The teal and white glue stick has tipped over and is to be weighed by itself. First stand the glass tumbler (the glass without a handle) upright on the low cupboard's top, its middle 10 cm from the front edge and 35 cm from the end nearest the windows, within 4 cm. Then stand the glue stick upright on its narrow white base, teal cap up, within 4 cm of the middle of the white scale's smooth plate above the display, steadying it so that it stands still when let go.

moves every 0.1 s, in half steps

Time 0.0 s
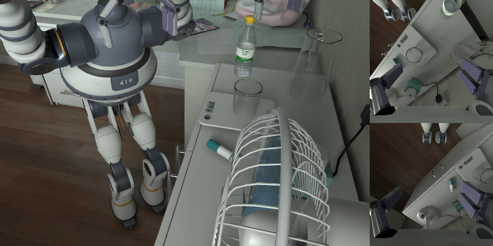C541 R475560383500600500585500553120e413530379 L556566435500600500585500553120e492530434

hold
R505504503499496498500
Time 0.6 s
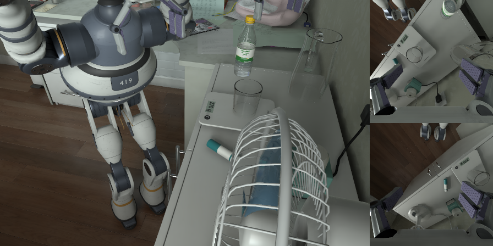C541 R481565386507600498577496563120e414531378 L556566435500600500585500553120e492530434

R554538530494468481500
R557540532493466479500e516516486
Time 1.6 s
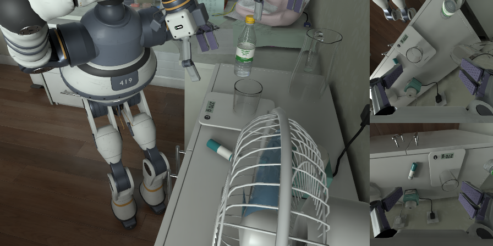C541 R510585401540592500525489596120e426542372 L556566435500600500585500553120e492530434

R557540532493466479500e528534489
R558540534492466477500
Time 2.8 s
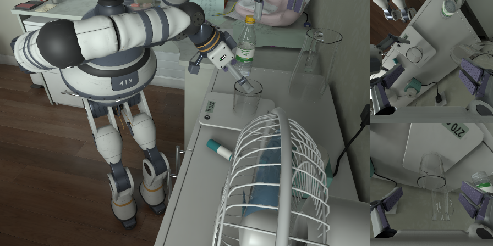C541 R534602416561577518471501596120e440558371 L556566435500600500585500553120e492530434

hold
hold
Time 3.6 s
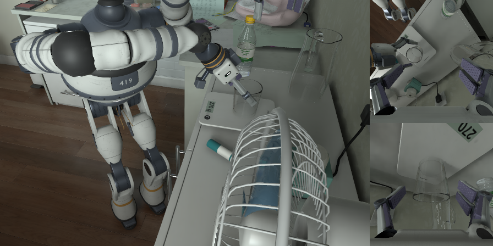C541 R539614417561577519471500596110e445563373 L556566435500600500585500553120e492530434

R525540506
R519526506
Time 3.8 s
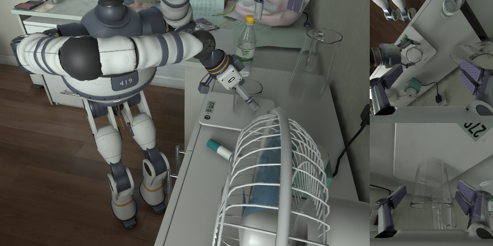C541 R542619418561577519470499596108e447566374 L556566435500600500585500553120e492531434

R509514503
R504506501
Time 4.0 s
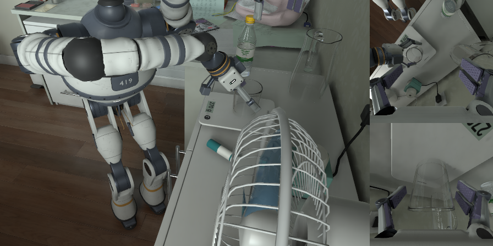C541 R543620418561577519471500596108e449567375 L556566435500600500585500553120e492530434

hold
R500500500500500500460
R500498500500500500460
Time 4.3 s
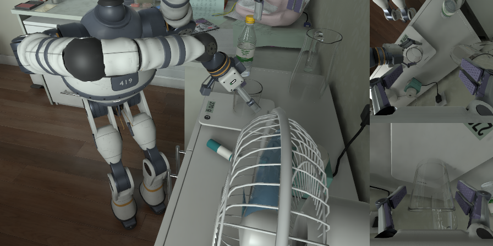C541 R543620418561577519471500596108e449567375 L556566435500600500585500553120e492530434

R500498500500500500460
hold
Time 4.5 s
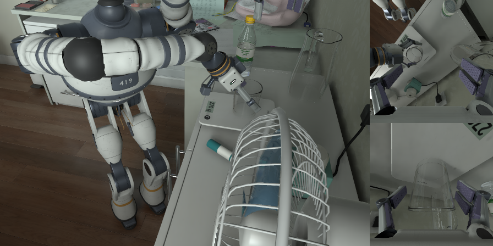C541 R543620418561577519471500596101e449567375 L556566435500600500585500553120e492530434

R500500500500500500461
hold
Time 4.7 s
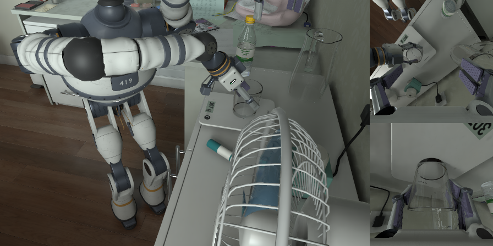C541 R543620418561577519471500596075e449567375 L556566435500600500585500553120e492530434

R500498500
R500486500500500500500
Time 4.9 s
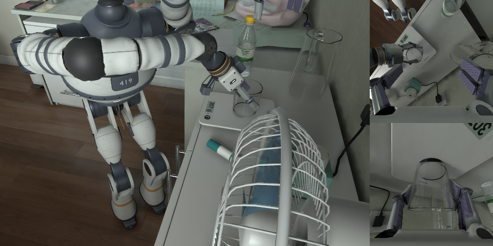C541 R543620418561577519471500596075e449567375 L556566435500600500585500553120e492530434

R500470500
R500450500
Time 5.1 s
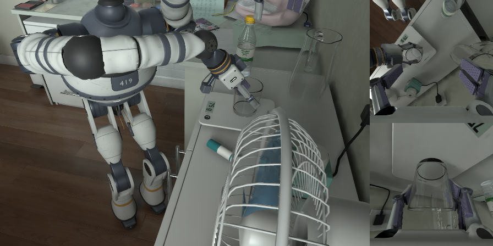C541 R543618418561577519471500596075e448566375 L556566435500600500585500553120e492530434

R500438500
R500444500e497486503
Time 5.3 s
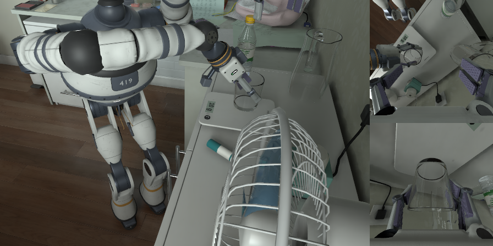C541 R543611418561577519471500596075e448563376 L556566435500600500585500553120e492530434

R498460501e496490501
R500480500
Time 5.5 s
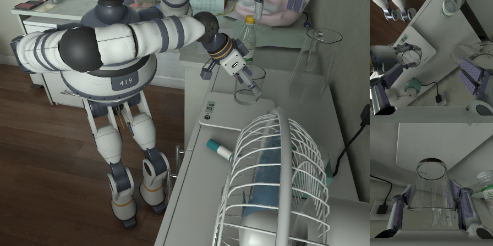C541 R543607418561577519471500596075e447562376 L556566435500600500585500553120e492530434

hold
R500498500
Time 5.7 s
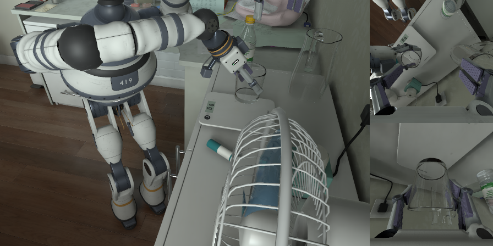C541 R543606418561577519471500596075e447562376 L556566435500600500585500553120e492530434

hold
hold
R495498485500506500500
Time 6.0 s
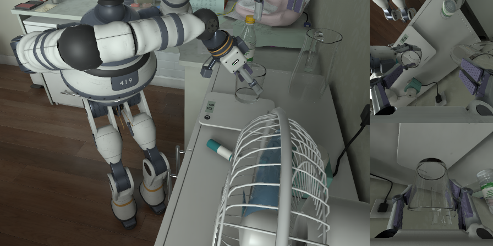C541 R543606418561577519471500596075e447562376 L556566435500600500585500553120e492530434

R491498465500512500500
R484498438500522500500
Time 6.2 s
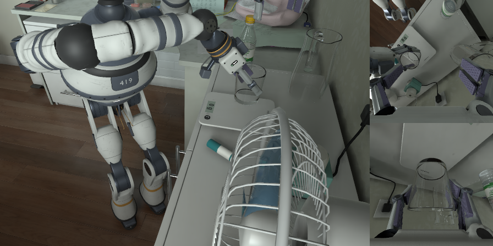C541 R542606415562577516475500597075e446561375 L556566435500600500585500553120e492530434

R478498421500528500500
R475494405500534500500e458486470
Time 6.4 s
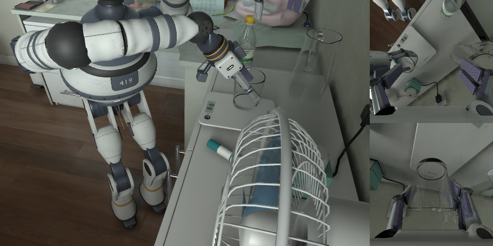C541 R541606410563576512481500598075e442559372 L556566435500600500585500553120e492530434

R473494399500538500500
R472496396499540503500
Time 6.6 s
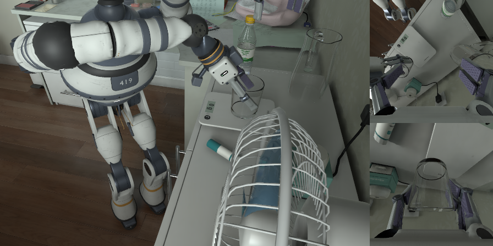C541 R537605397565576503496500600075e438558369 L556566435500600500585500553120e492530434

R469496394499540503500
R469496394501538502500
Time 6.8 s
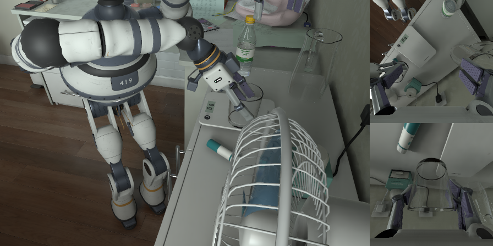C541 R534605387564577494510500599075e434556368 L556566435500600500585500553120e492530434

R470496392500540500500e467494482
R472496396498540501500
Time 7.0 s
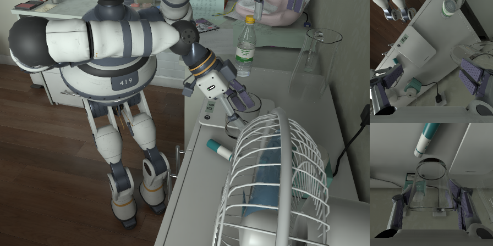C541 R531605376563577486523499597075e431555366 L556566435500600500585500553120e492530434

R469496394498540501500
R469494394498540501500
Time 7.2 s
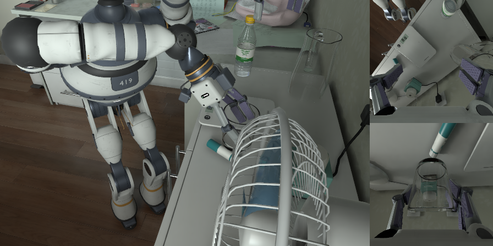C541 R528605366560577477536500593075e428554364 L556566435500600500585500553120e492530434

R469496394500540500500
R470498396500540500500e486506490
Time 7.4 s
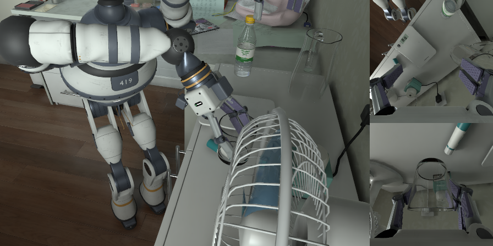C541 R525604355556577469549500587075e426554364 L556566435500600500585500553120e492530434

R471504400500538500500
R476528415498530501500
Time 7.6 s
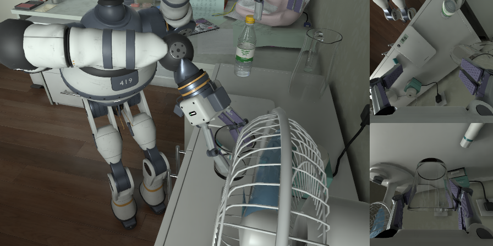C541 R522605345551577462560499580075e425555363 L556566435500600500585500553120e492530434

R482550439498522501500
R491568467498514501500
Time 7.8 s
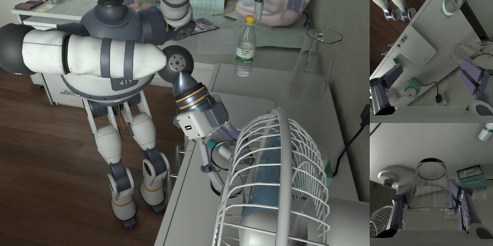C541 R521608339549577458565500576075e426557362 L556566435500600500585500553120e492530434

R497572491
R501564502e505530490
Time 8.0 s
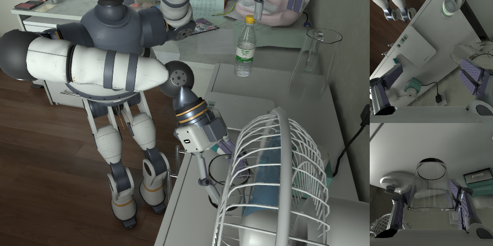C541 R520616336547577456569500573075e427559361 L556566435500600500585500553120e492530434

R499548504e503526491
R499530503e503516495
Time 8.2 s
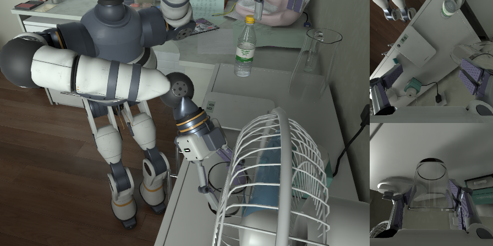C541 R520621336547576456568500573075e427562360 L556566435500600500585500553120e492530434

R499524503500500500531
hold
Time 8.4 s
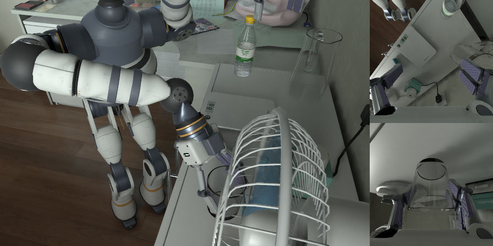C541 R520624336547576456568500573075e428563360 L556566435500600500585500553120e492531434

hold
hold
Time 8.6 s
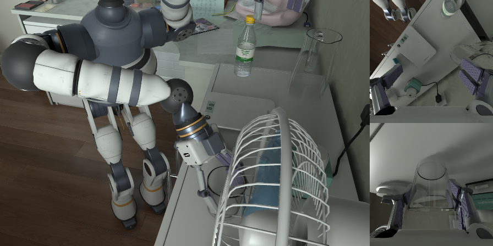C541 R520624336547576456568500573075e428563360 L556566435500600500585500553120e492531434

hold
R500502500
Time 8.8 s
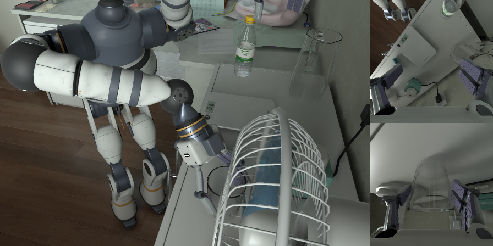C541 R520625337547576456568500573101e428563360 L556566435500600500585500553120e492531434

hold
hold
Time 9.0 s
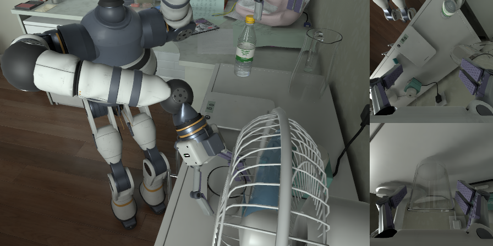C541 R520625337547576456568500573106e428563360 L556566435500600500585500553120e492531434

hold
hold
R495484504
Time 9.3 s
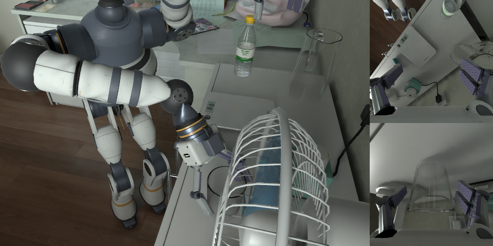C541 R520625337547576456568500573106e428563360 L556566435500600500585500553120e492531434

R491468509500500500503
R482446516
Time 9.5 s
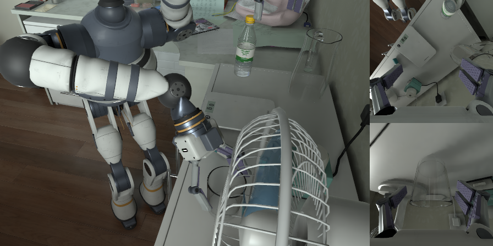C541 R519622337547576456568500573106e426561360 L556566435500600500585500553120e492531434

R477434525
R474426536503500503500
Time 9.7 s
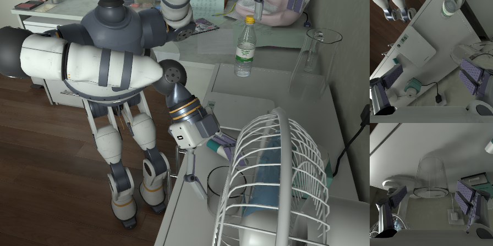C541 R516614340547576456568500573108e424557361 L556566435500600500585500553120e492531434

R476430548506500506488e481460513
R488456571513500515500e506472519
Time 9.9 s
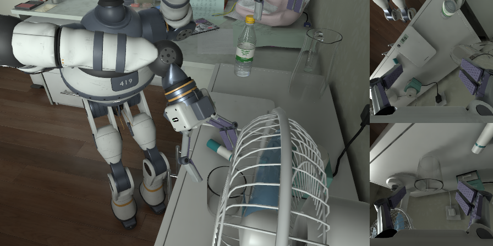C541 R514607346545578457568500573109e421553362 L556566435500600500585500553120e492531434

R499486593520500521470e534482527
R508510607524500528500e553494533
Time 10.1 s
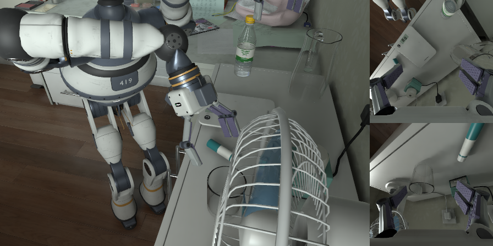C541 R514606353541583462568500573106e424551364 L556566435500600500585500553120e492530434

R510514613526500527460e561498537
R510520613527500529478e563506538
